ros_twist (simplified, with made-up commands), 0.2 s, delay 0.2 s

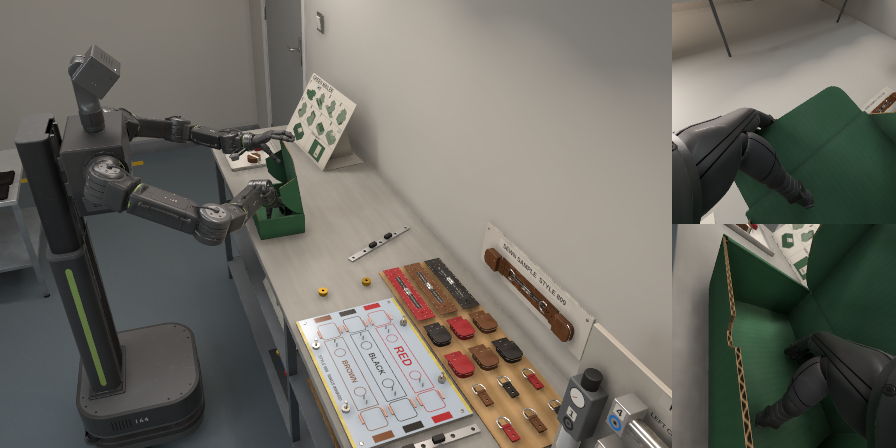R 572 -13 833, 2 1 -100, 69 73 2, 81, tips 13 -7 103, 18 89 104, 3 90 106, -11 90 102, -24 88 86. L 624 48 1064, 76 -41 -50, -43 25 -87, 81, tips 12 10 103, 18 -91 103, 4 -89 106, -11 -90 102, -23 -89 85. Base. Camera 275 -1713 1947, 24 80 -55, 96 -29 1

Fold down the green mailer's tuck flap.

right_twist: {linear: {x: -0.002, y: 0.001, z: 0.001}, angular: {x: 0.00, y: 0.00, z: 0.00}}
right_gripper: {position: 0.069}
right_thumb: {thumb_x: 0.000, thumb_y: 0.000, thumb_z: 0.000}
right_index: {index_x: 0.000, index_y: 0.000, index_z: 0.000}
right_middle: {middle_x: 0.000, middle_y: 0.000, middle_z: 0.000}
right_ring: {ring_x: 0.000, ring_y: 0.000, ring_z: 0.000}
right_little: {little_x: 0.000, little_y: 0.000, little_z: 0.000}
left_twist: {linear: {x: -0.080, y: -0.001, z: -0.069}, angular: {x: 0.00, y: 0.00, z: 0.00}}
left_gripper: {position: 0.072}
left_thumb: {thumb_x: 0.000, thumb_y: 0.000, thumb_z: 0.000}
left_index: {index_x: 0.000, index_y: 0.000, index_z: 0.000}
left_middle: {middle_x: 0.000, middle_y: 0.000, middle_z: 0.000}
left_ring: {ring_x: 0.000, ring_y: 0.000, ring_z: 0.000}
left_little: {little_x: 0.001, little_y: 0.005, little_z: 0.004}
cmd_vel: {linear: {x: 0.000, y: 0.000}, angular: {z: 0.00}}
